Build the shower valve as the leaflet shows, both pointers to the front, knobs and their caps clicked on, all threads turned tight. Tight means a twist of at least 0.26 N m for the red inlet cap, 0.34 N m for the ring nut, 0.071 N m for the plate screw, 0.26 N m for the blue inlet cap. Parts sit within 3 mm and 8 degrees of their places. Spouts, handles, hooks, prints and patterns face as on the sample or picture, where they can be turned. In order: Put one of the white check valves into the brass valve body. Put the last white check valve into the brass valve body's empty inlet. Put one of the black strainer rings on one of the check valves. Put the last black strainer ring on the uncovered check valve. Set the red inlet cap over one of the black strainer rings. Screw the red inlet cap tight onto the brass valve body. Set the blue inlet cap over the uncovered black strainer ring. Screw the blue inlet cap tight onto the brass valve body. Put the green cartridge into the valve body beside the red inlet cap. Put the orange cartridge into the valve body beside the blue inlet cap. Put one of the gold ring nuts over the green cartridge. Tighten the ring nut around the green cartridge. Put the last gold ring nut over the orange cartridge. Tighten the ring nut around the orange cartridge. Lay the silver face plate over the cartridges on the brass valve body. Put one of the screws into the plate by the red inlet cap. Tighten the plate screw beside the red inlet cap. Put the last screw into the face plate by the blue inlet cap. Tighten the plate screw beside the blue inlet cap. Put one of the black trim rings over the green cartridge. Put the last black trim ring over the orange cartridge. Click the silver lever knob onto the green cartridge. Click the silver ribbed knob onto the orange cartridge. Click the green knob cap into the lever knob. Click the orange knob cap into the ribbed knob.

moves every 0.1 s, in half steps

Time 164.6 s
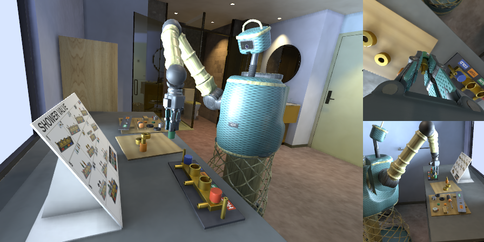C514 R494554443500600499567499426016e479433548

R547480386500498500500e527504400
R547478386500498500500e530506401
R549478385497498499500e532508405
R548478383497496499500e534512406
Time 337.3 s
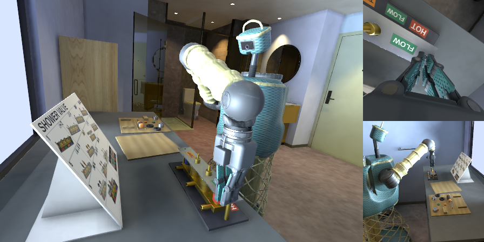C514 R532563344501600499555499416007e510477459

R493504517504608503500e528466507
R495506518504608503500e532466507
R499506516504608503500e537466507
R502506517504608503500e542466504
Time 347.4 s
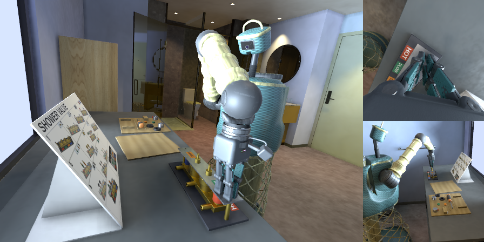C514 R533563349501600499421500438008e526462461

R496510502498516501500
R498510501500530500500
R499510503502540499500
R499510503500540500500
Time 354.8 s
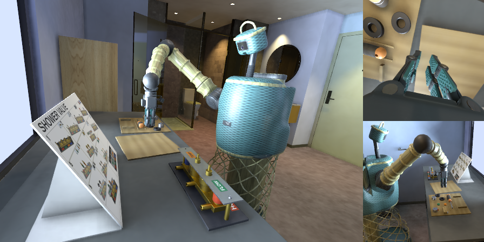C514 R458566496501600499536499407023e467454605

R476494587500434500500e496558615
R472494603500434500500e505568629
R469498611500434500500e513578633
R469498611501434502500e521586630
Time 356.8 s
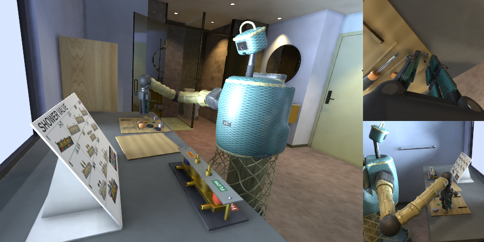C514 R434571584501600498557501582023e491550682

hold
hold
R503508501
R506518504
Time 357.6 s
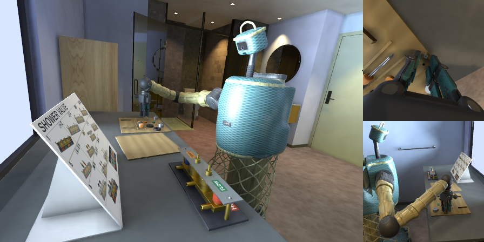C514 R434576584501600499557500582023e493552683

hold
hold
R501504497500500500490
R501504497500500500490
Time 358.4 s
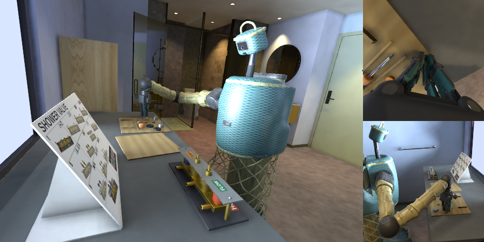C514 R434577584501600499557500582008e493552683

hold
R501502497500500500497
hold
hold
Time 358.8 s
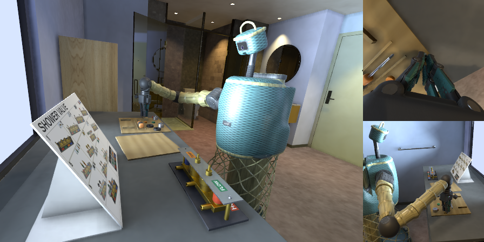C514 R434577584501600499557500582008e493551683

R502484499
R501464497
R505442487500490500500
R514432473500478500500
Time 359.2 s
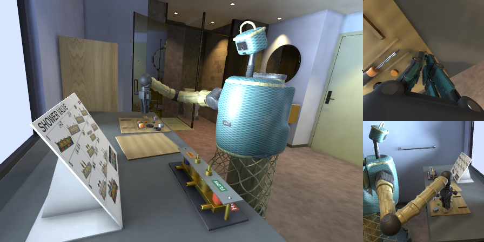C514 R435568582501600499552500585008e491548682

R528434442500468500500
R541446411500460500500
R551464393500458500500
R555482384500456500500
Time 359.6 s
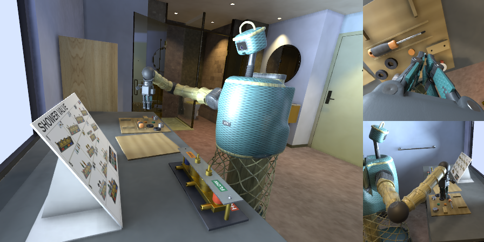C514 R442558566501600499529500596008e481530675

R558492381500456500500
R555496384499458498500
R553498385496456497500
R553498385497456499500
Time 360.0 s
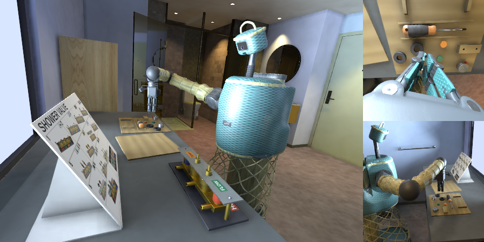C514 R456556537501600500492500600008e469505659

R556498382497456499500
R555496380497456499500
R554496383497456499500e460426381
R553498385497458499500e463440378
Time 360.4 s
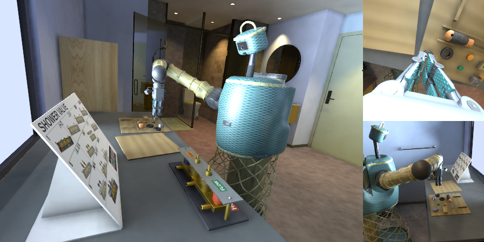C514 R468555512500600500460500591008e460484633

R554498383497456499500e469446373
R553496381497456499500e475452370
R554496383497458499500e479462370
R554496383497456499500e485470367
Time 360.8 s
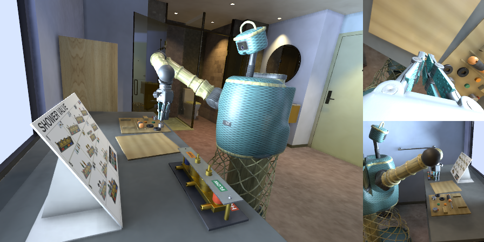C514 R479554486500600500432500574008e455473604

R553498381497456499500e489478367
R553496381499456498500e495484369
R554496383499456498500e501492369
R553496381497456499500e505498373
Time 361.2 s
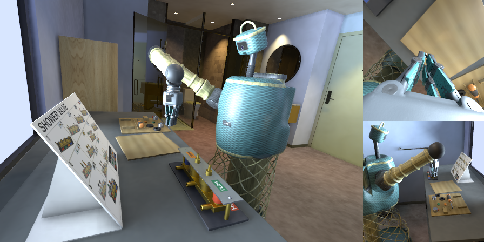C514 R491553460500600501412500547008e454469574

R552496382497458499500e509502376
R552498383497458499500e514508378
R551502389497456499500e518514385
R546506398497456499500e517520396
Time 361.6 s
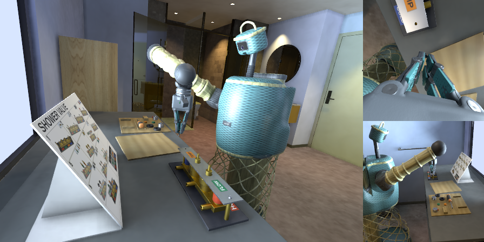C514 R503553436501600500401501516008e457470546

R538512417497456499500e513526416
R528520438497458499500e509528436
R517522461497464499500e501526460
R506520479498474501500e495522480
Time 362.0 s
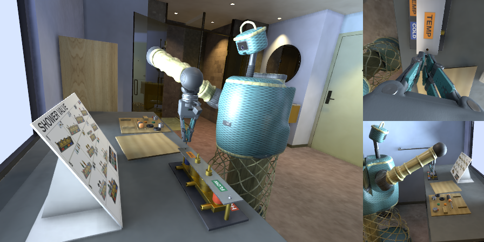C514 R508557424501600500401501487008e460475531

R501512493498486501500
hold
hold
hold
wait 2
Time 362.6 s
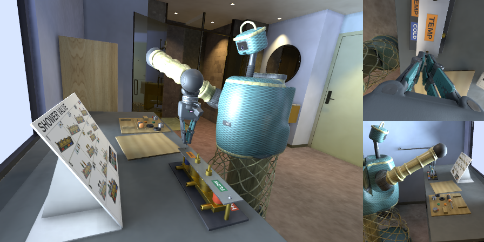C514 R508558423501600499401501483008e459477530

R500500500
R498500501
hold
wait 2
R501500497
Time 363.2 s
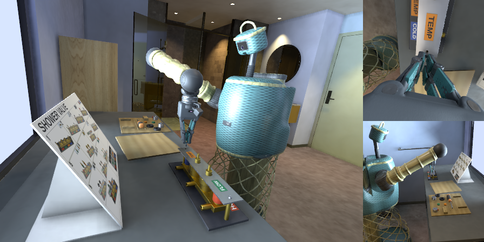C514 R508558424501600499401501483008e459477530

R499502494
R498502492
R498504492
R499504494
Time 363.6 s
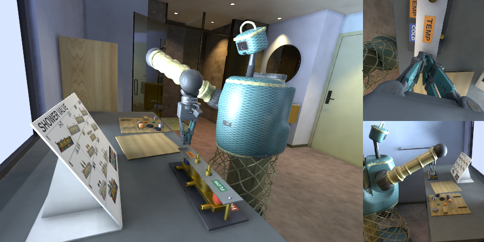C514 R507559422501600500401501483008e459477529

R500506496
R499506498
R500508500
R500508500
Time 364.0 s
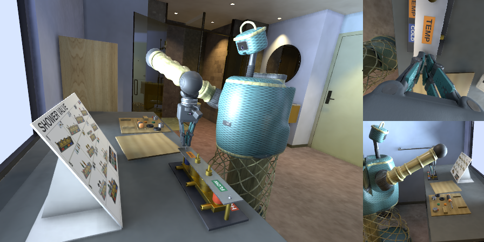C514 R507560422501600499401501483008e459478529

R500510500
R500512500
R500500500
hold
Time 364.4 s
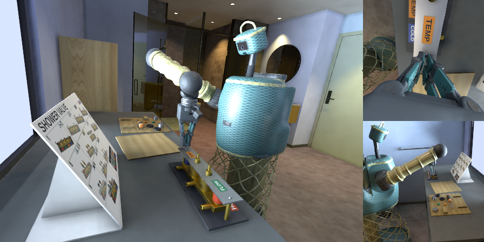C514 R507560422501600499401500483008e459478529

hold
hold
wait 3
R499498503
hold
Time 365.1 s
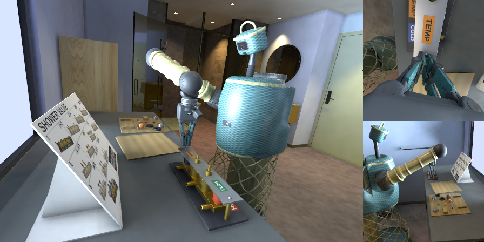C514 R507560422501600499401501483008e459478529

hold
R500500500
R500502500
R500504500
R500506500
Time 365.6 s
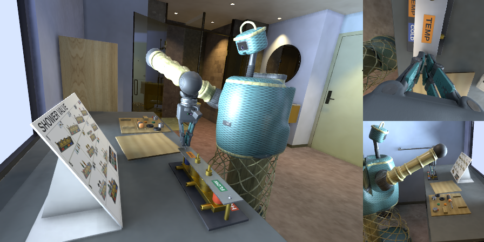C514 R507560422501600499401501483008e459478529

R500510500
R500510500
R500500500
hold
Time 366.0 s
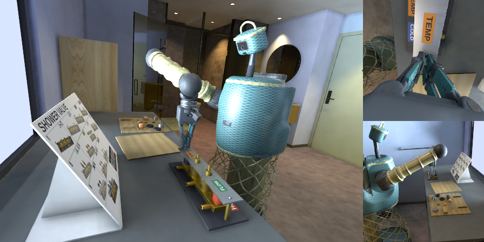C514 R507562422501600500401501483008e459478529

hold
hold
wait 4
R501498497
hold
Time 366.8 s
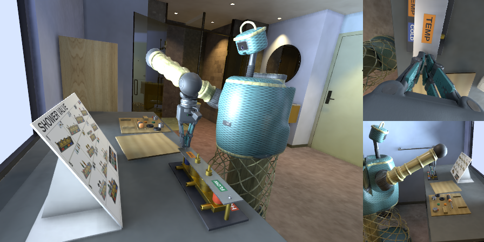C514 R507561422501600499401501483008e459478529

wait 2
R500502500
R500506500
R500510500
R500514500
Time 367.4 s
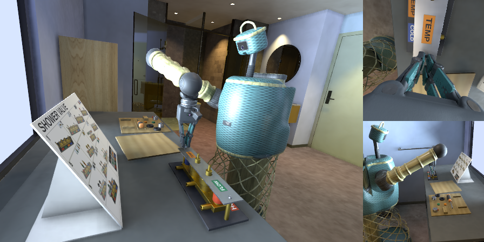C514 R507561422501600499401500483008e459478529

R500500500
hold
hold
hold
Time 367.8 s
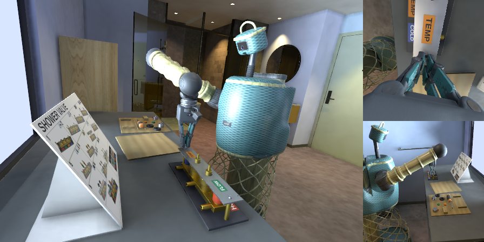C514 R507561422501600499401501483008e460478529

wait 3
R503498501
R504498503
hold
hold
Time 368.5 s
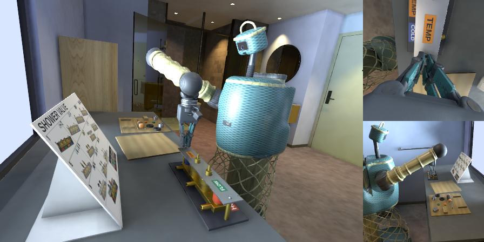C514 R507561422501600499401501483008e460477529

R500504500
R500506500
R500508500
R500510500
